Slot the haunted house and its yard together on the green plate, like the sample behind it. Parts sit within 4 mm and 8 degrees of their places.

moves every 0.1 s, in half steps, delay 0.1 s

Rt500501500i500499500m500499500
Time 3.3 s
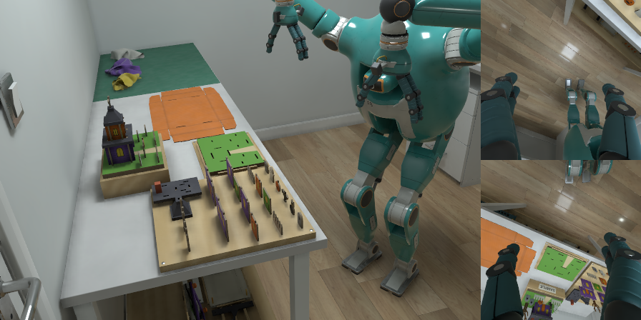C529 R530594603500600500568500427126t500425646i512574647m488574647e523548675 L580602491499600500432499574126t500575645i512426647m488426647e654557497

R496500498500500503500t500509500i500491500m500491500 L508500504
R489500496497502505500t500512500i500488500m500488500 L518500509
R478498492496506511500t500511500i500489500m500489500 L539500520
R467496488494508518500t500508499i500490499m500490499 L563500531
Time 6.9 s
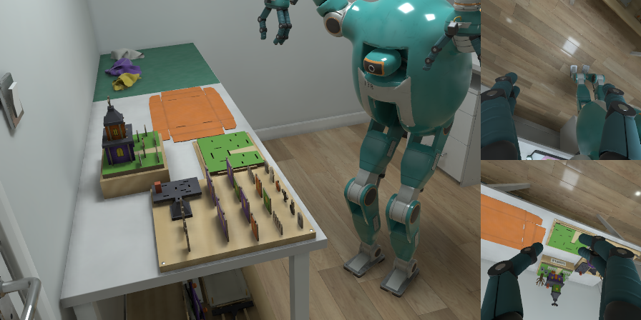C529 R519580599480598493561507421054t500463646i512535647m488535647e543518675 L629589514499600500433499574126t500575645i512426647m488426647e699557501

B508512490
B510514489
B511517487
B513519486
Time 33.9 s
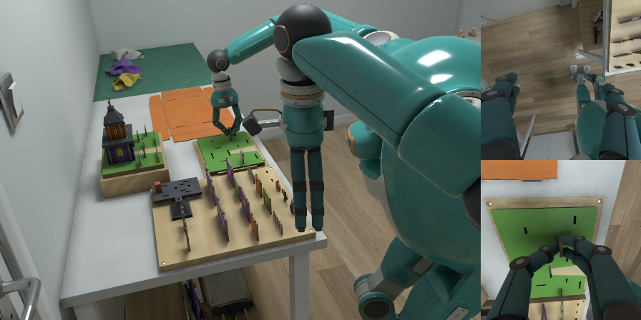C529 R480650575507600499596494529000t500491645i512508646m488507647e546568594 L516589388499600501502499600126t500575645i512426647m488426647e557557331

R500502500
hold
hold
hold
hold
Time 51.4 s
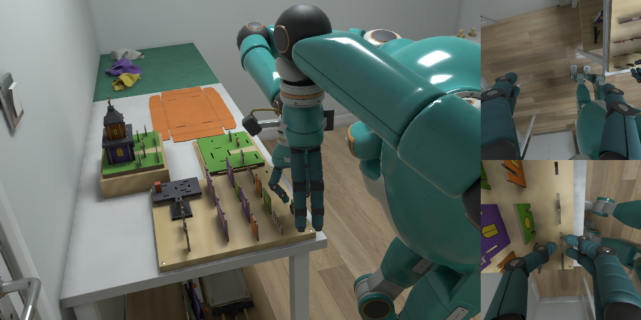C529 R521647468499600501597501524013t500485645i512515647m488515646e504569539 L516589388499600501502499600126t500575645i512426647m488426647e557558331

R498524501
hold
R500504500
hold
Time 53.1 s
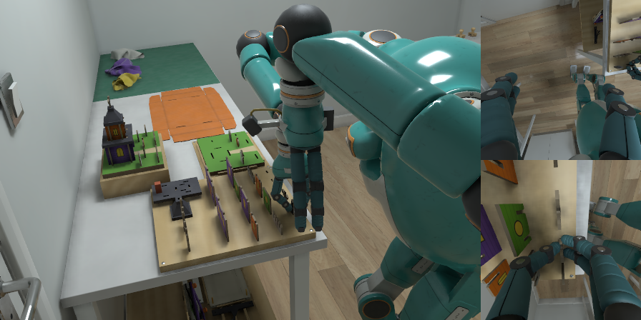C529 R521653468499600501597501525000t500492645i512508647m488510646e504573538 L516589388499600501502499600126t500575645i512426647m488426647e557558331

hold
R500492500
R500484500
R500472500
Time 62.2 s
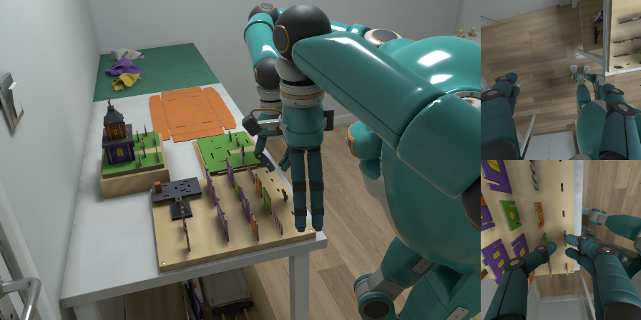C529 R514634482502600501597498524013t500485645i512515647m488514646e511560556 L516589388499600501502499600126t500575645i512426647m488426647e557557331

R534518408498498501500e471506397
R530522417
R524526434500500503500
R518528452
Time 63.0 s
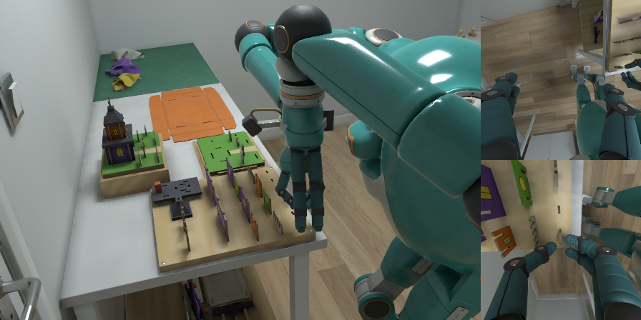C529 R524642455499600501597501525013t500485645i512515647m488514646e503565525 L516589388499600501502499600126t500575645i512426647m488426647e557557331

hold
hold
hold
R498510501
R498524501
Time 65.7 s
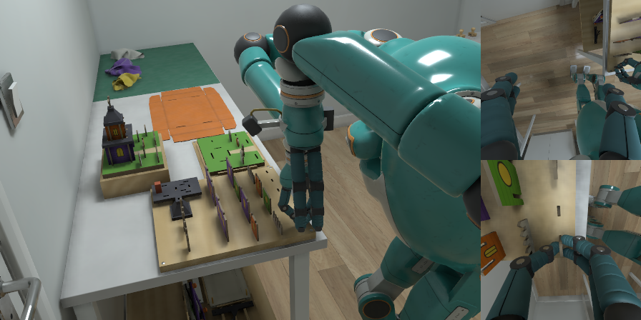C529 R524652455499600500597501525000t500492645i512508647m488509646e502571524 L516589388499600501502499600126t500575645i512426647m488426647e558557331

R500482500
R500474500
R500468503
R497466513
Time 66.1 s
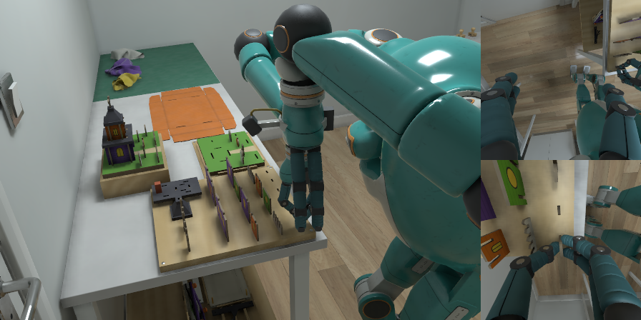C529 R524647456499600500597501525000t500492645i512508647m488509646e503568525 L516589388499600501502499600126t500575645i512426647m488426647e558557331

R493468529500498500500
R484472554e509474562
R476474576e516474584
R472478589e525478601
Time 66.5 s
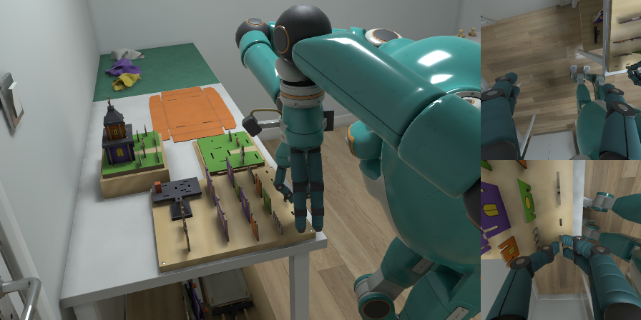C529 R521641466499600500597501525000t500492645i512508647m488509646e505563537 L516589388499600501502499600126t500575645i512426647m488426647e558557331

R470480596
R469488602500500497500
R468490600
R469492602502500499500
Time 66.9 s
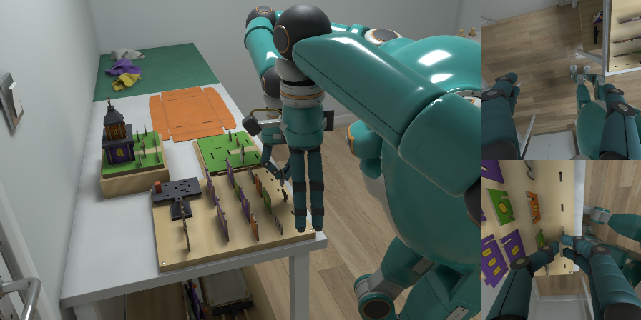C529 R514637487501600500597500525000t500492645i512508647m488509646e514561561 L516589388499600501502499600126t500575645i512426647m488426647e558557331

R467492603
R467494603502500499500e567490580
R469496602
R468496600502500499500
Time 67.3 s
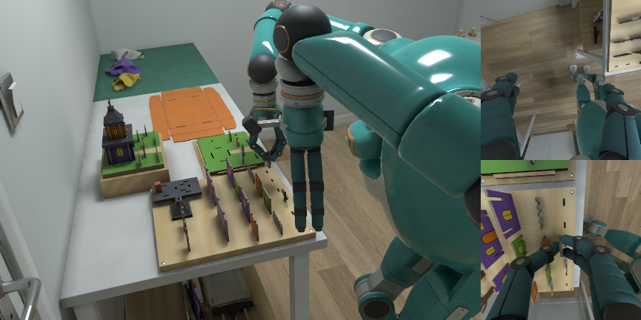C529 R507636509502600500597498525000t500492645i512508647m488509646e529560579 L516589388499600501502499600126t500575645i512426647m488426647e558557331

R467498603
R467500603502500499500
R469502602
R469502602502500499500
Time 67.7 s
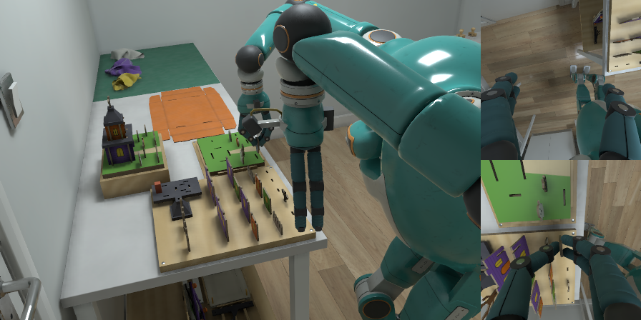C529 R501636529503600500597497525000t500492645i512508647m488509646e539560588 L516589388499600501502499600126t500575645i512426647m488426647e558557331

R469504602
R469506602502500499500e537498517
R469508602e531496513
R468508600
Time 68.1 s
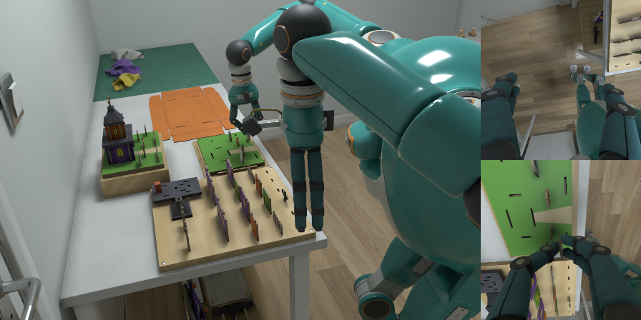C529 R495637551504600500597496525000t500492645i512508647m488509646e550560594 L516589388499600501502499600126t500575645i512426647m488426647e558557331

R468510600502500499500
R471514595
R474516585
R478518572
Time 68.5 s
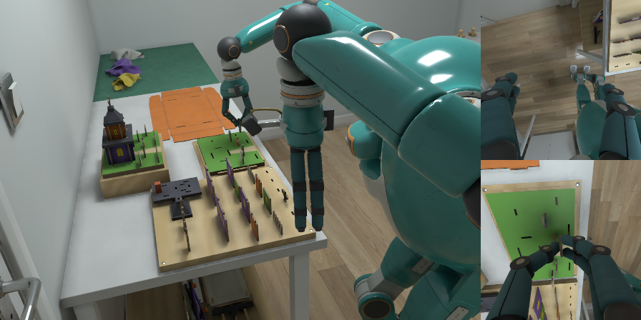C529 R488640573506600500597495525000t500492645i512508647m488509646e554562596 L516589388499600501502499600126t500575645i512426647m488426647e558557331

R481520559
R485520545
R489520532
R495518519
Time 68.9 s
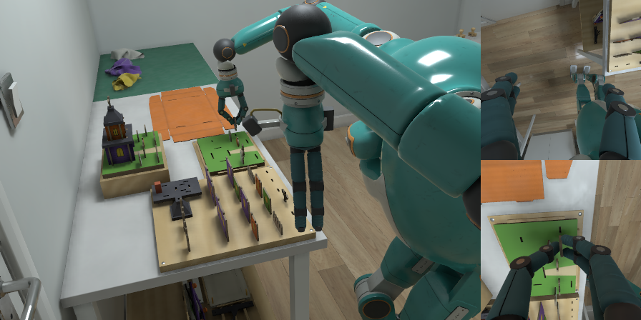C529 R485644583505600501597495525000t500492645i512508647m488509646e553564596 L516589388499600501502499600126t500575645i512426647m488426647e557557331

R498514507
R498506501
R500502500
hold
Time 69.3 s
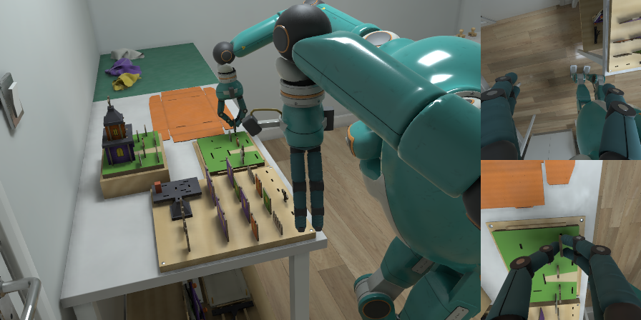C529 R484646585505600501597495525000t500492645i512508647m488509646e552565596 L516589388499600501502499600126t500575645i512426647m488426647e557557331

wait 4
R500502500500502500500
R500504500
R501508502499504498500
R501510502
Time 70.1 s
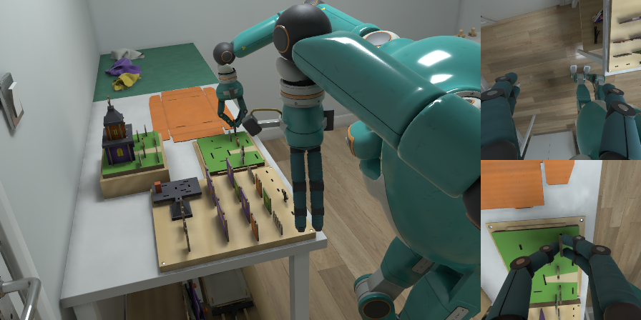C529 R484647585505600501597495524000t500492645i512508647m488509646e552565596 L516589388499600501502499600126t500575645i512426647m488426647e557557331

R500508500498504501500
R500504500
R500504500
R500504500
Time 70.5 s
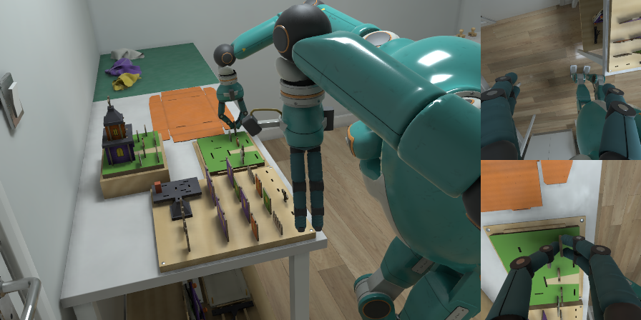C529 R484648585505600500597495522000t500492645i512508647m488509646e552565596 L516589388499600501502499600126t500575645i512426647m488426647e557557331

R500506500
R500508500
R500508500
hold
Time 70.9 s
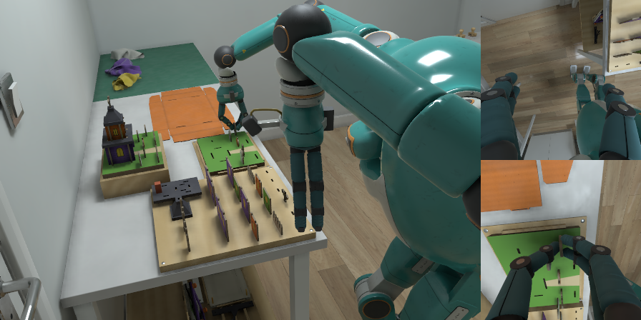C529 R484650585505600500597495522000t500492645i512508647m488509646e552566596 L516589388499600501502499600126t500575645i512426647m488426647e557557331

R500502500
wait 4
R500506500
R500512500
R500512500
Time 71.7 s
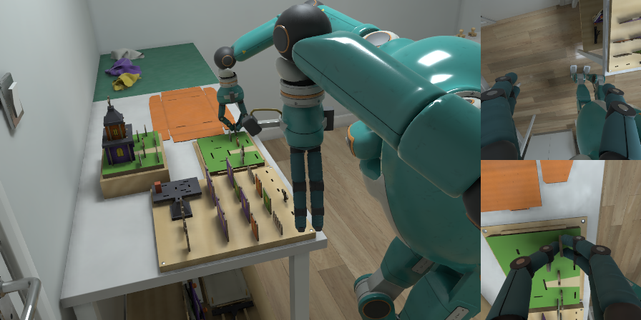C529 R484651585505600500597495522000t500492645i512508647m488509646e551566596 L516589388499600501502499600126t500575645i512426647m488426647e557557331

R500508500t500506497i500495498m500495498
R500504500t500502499i500498499m500498499
Rt500499500i500501500m500501500
Rt500498500i500502500m500502500
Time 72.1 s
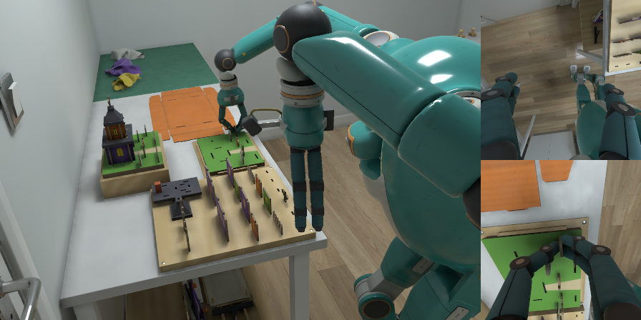C529 R484652585505600500597495522000t500491645i512508647m488509646e551567596 L516589388499600501502499600126t500575645i512426647m488426647e557557331

Rt500497500i500503500m500503500
R500502500t500496500i500504500m500504500
Rt500495500i500505500m500505500
Rm500503500
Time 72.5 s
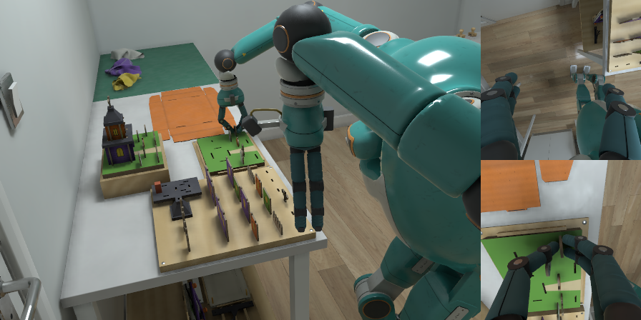C529 R484653585505600500597495522006t500488645i512511647m488512646e551567596 L516589388499600501502499600126t500575645i512426647m488426647e557557331

Rm500501500
hold
hold
hold
R500488500
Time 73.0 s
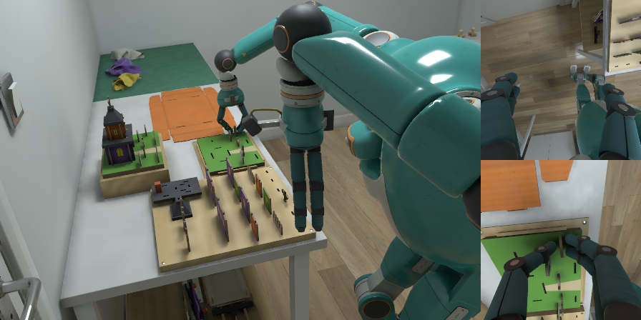C529 R484653585505600500597495522013t500485646i512515647m488515646e551567596 L516589388499600501502499600126t500575645i512426647m488426647e557557331

R500476500
R499460498e506482498
R501450494
R500446474
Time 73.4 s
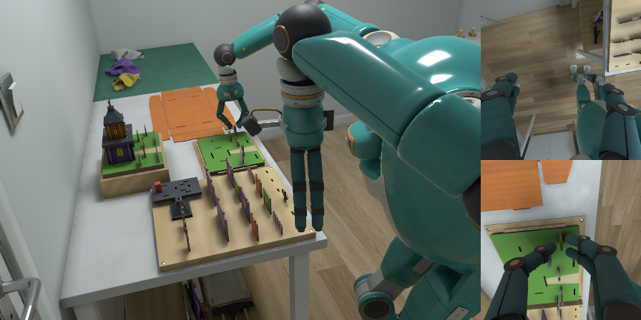C529 R484646585505600500597495522013t500485646i512515647m488515646e552565596 L516589388499600501502499600126t500575645i512426647m488426647e557557331

R498452453
R496460428500498500500
R497468410
R498476402500498503500
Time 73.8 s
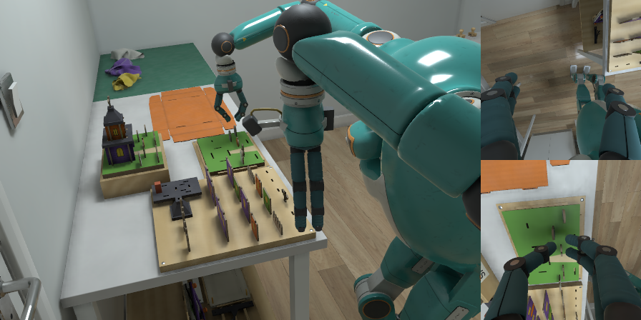C529 R484636570505600500597496523013t500485646i512515647m488515646e551561595 L516589388499600501502499600126t500575645i512426647m488426647e557557331

R497480400
R497484400e461492477
R497488397498500501500e456492474
R497492397e453496471
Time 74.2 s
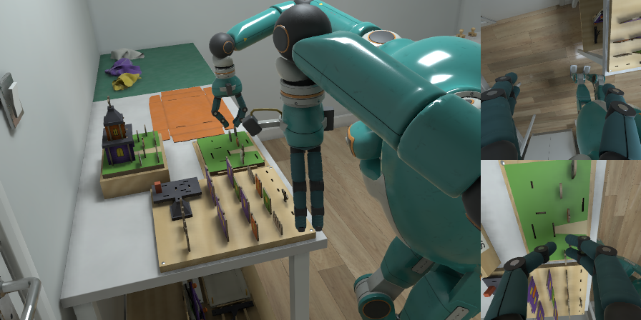C529 R483632549503600500597497523013t500485646i512515647m488515646e543560590 L516589388499600501502499600126t500575645i512426647m488426647e557557331

R497494397500498503500e450496466
R497498397e446498461
R498500399e444502455
R498506404498498501500e447502453
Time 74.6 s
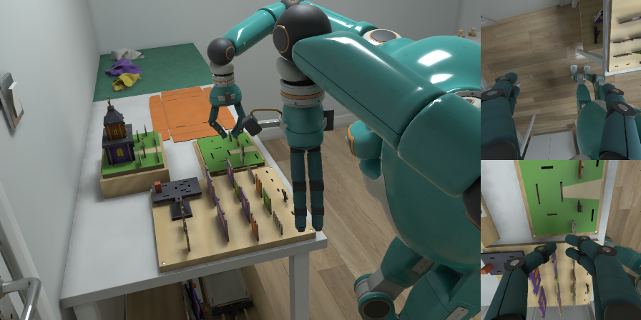C529 R483631530501600501597499524013t500485646i512515647m488515646e535559584 L516589388499600501502499600126t500575645i512426647m488426647e557557331

R497508413
R498514430
R501522448500500500500
R498514468
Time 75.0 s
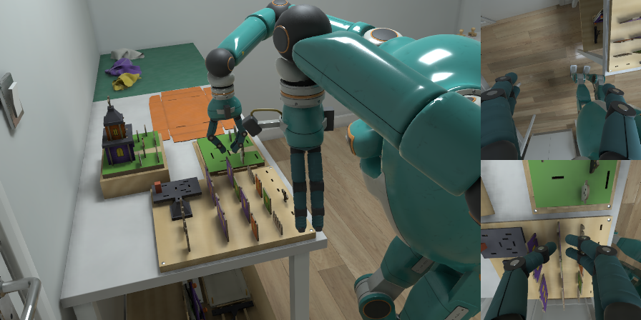C529 R482634513500600501597500525013t500485646i512515647m488515646e524561575 L516589388499600501502499600126t500575645i512426647m488426647e558557331

R499512483
R501510494
R500504500
hold
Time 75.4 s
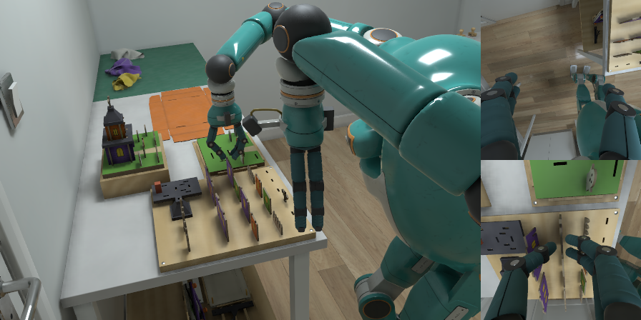C529 R482636509500600500597500525013t500485646i512515647m488515646e521562572 L516589388499600501502499600126t500575645i512426647m488426647e558557331

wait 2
R500508503
R500520503
R500530503
R500532500
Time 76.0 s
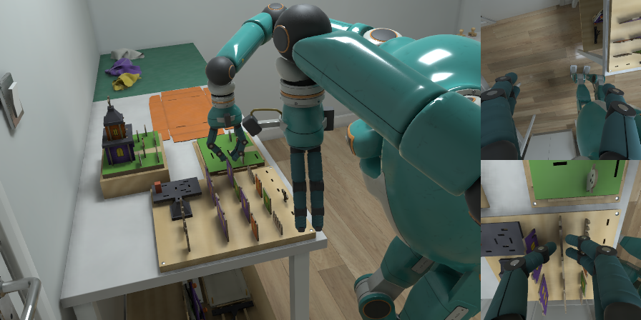C529 R482638510500600500597500525013t500485646i512515647m488515646e521563572 L516589388499600501502499600126t500575645i512426647m488426647e558557331

R500526500
R500516500
hold
hold
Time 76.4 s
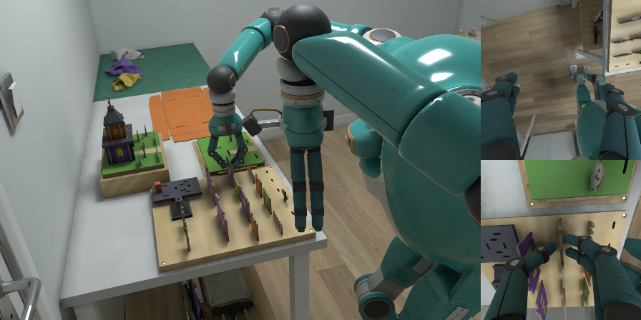C529 R482643510500600500597500525013t500485646i512515647m488515646e520566572 L516589388499600501502499600126t500575645i512426647m488426647e558557331

Rt500504500i500495500m500496500
Rt500505500m500495500
Rt500505500i500494500
Rt500505500i500494500m500495500
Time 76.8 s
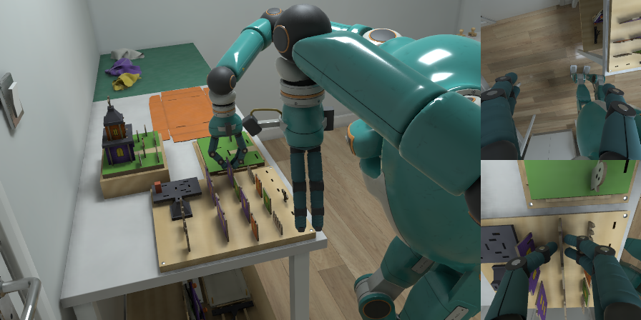C529 R482644510500600500597500525008t500487646i512512647m488512647e520566572 L516589388499600501502499600126t500575645i512426647m488426647e558557331

Rt500505500i500494500m500495500
Rt500501500i500497500m500495500
Rt500504498i500496498m500497499
R500502500t500512494i500491495m500493496
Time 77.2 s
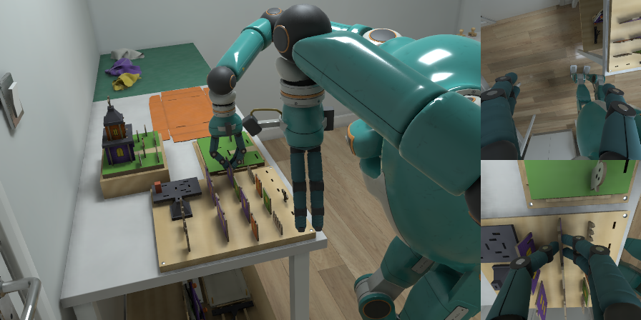C529 R482643510500600500597500525001t500490646i512508648m488509647e520566572 L516589388499600501502499600126t500575645i512426647m488426647e558557331

Rt500519490i500486493m500488493
Rt500520489i500486493m500487493
Rt500519490i500485493m500486494
hold
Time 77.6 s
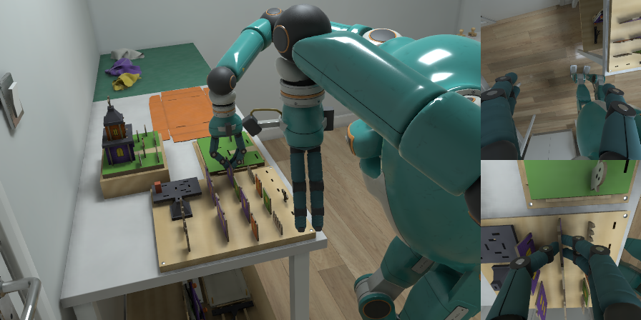C529 R482644510500600500597500525000t500492645i512507647m488508646e520566572 L516589388499600501502499600126t500575645i512426647m488426647e558557331

hold
R499492498
R500482500
R500472500
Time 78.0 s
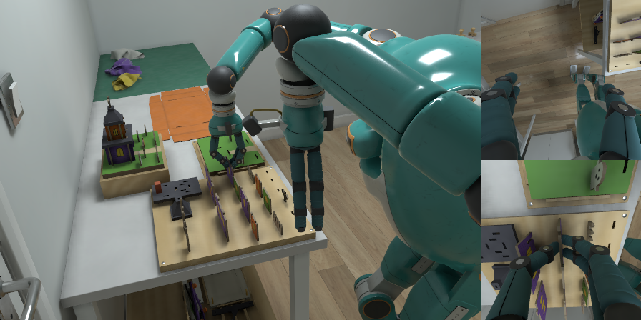C529 R482643509500600500597500525000t500492645i512507647m488508646e520566572 L516589388499600501502499600126t500575645i512426647m488426647e558557331

R498468501
R498470507500494500500
R497476515500486500500
R496482527502478499500
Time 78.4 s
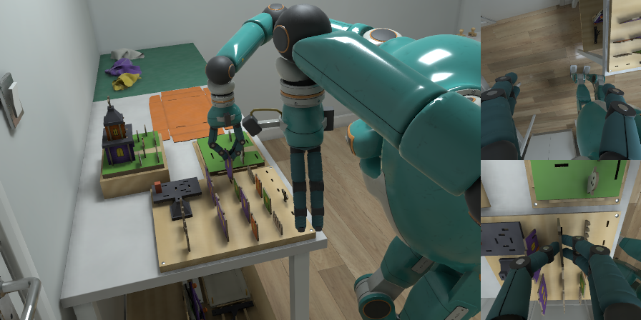C529 R482636510500600500596500528000t500492645i512507647m488508646e521563573 L516589388499600501502499600126t500575645i512426647m488426647e558557331

R492484535502472499500
R490486539500468500500
R491490543502464499500
R491492546502462499500e519490518
